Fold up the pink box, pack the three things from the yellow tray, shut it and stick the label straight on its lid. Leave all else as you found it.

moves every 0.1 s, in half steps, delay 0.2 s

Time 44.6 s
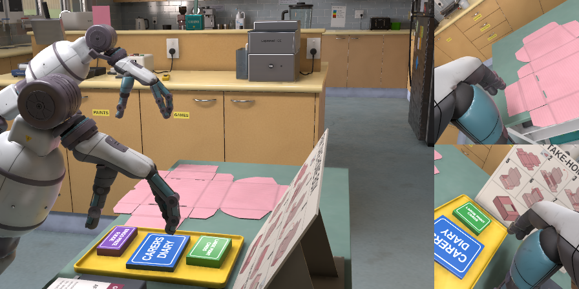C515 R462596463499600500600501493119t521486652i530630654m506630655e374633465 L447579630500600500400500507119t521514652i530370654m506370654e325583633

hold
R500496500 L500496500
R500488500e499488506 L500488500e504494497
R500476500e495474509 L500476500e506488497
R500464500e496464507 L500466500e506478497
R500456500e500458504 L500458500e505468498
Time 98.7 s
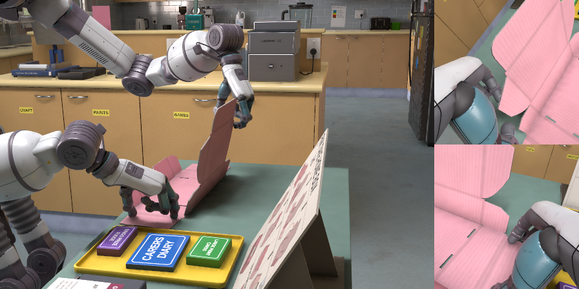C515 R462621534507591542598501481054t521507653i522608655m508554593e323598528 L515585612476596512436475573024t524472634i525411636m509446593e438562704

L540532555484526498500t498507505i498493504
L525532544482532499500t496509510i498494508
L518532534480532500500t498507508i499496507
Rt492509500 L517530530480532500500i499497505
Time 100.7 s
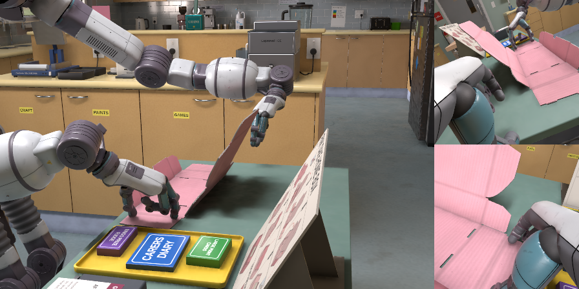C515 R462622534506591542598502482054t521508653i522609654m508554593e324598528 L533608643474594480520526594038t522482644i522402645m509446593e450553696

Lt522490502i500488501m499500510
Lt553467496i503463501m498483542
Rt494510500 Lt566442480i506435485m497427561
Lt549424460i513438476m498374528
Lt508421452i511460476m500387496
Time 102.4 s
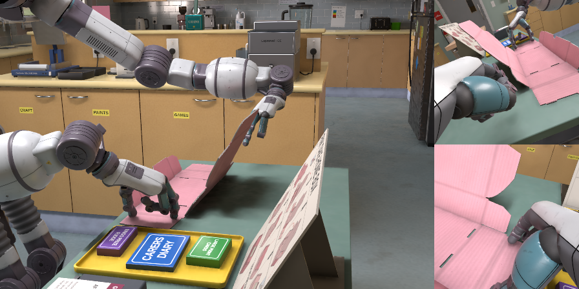C515 R462622534506591542598501482054t522507653i522609654m508554593e323598527 L533609643474595480520525595000t546402617i540363649m508452586e450553696

L488562481t499501500
L485574476500498500500
L485570474
Rt494511501i498499501 L479558472502498499500
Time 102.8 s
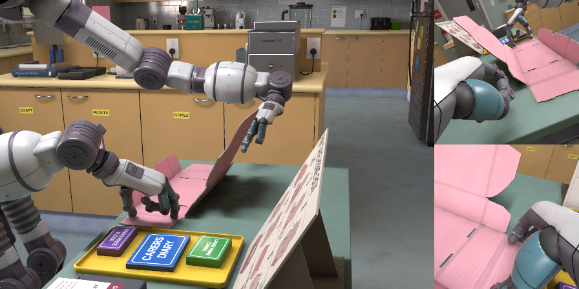C515 R462622534506591542598502482054t522508653i522609654m508554593e323598527 L531615641473594480520525595000t545404617i540363649m508450581e449555694

L479542465
L479524461
L476508464
L471492482499500498500
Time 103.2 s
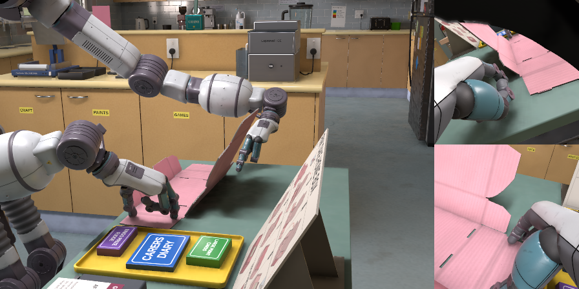C515 R462621534506591542598501482054t522508654i521608655m508554593e323598527 L527627635474595481519525595000t544404617i540363649m508450581e446561691

Rt495511499 L467480499496500495500e459520547
L464474502495500493500
L462474497497500493500
Ri498500499 L462478486496498491500i500501500
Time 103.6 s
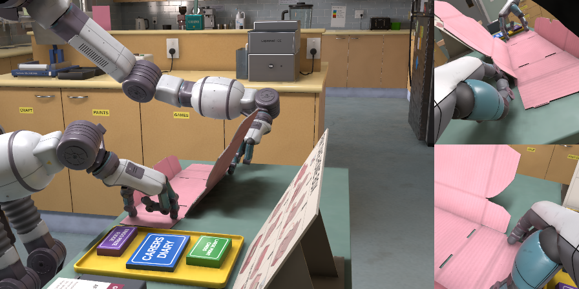C515 R462621534506591542598501482053t522507654i521608655m508554593e323598527 L520625631476595480520525595000t544404617i540363649m508450581e439565696

Ri498500499 L463480479497496488500
L463482474503490486500i501500500
L464480472508484484500i501499500
L466482466510482483500
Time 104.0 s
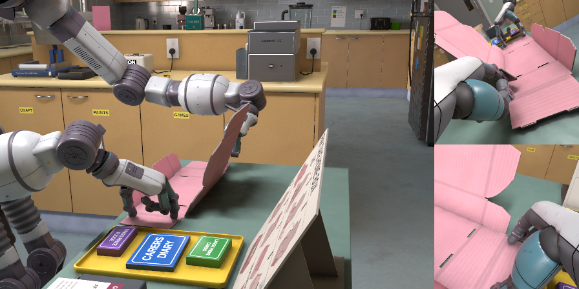C515 R462622534506591542598501482054t522507653i521608654m508554593e323597527 L512620629484596479520524595000t544404617i539365650m508450581e429570706

L469486461510480483500i501498500
L475494456511478485500
L483500453512478486500i501497499
L497508451510482492500i500497499
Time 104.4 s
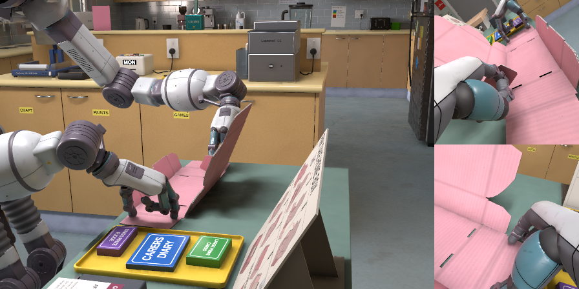C515 R462622534506591542598501482054t522508653i521609654m508554593e323597527 L505616622500599485510515598000t544404617i540366650m508450581e418574713

L508512462506490498500
L509500501499502503500i500498499
L508480540492514506500i500498499
Ri498499501 L511462556488518507500
